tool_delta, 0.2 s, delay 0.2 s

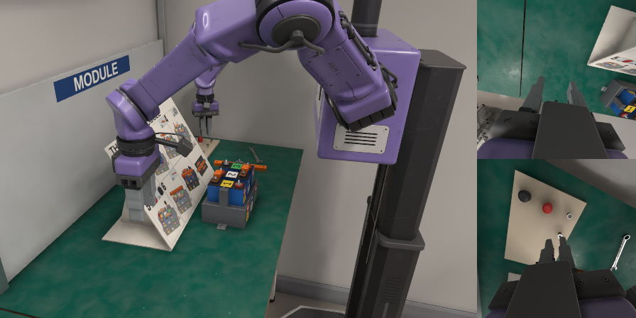R -112 563 1388, 0 100 -1, 95 0 32, 14. L -177 422 640, 0 100 0, 18 0 98, 46. Base. Camera 1435, 1 44 90, 100 -3 0

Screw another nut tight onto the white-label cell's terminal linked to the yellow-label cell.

R506500502500501503500 L500499500 B500500500
